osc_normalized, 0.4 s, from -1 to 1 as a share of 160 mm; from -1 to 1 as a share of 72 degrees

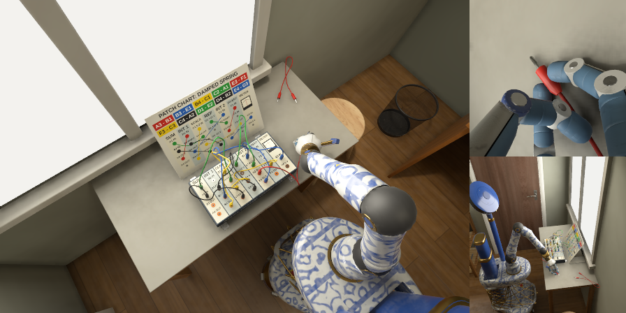R 483 -151 11, 43 -53 -73, -46 56 -69, 19, tips 0 28 102, 14 0 144, -11 0 144. Base. Camera 267 357 995, 30 -22 -93, -58 -82 1

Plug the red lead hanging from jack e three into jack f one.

[0.001, -0.002, 0.000, 0.000, 0.000, 0.000, 0.70, 0.000, 0.000, 0.000, -0.212, -0.100, -0.124, 0.161, -0.102, -0.084, 0.000, 0.000, 0.000]
